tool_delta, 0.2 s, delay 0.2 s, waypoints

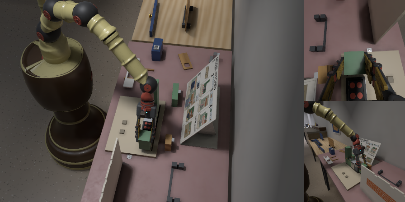R -67 1395 845, -9 88 -47, -98 0 18, 53. Base. Camera 1511, -2 79 61, 100 2 0

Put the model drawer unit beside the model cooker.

R494501507500500500491 B500500500
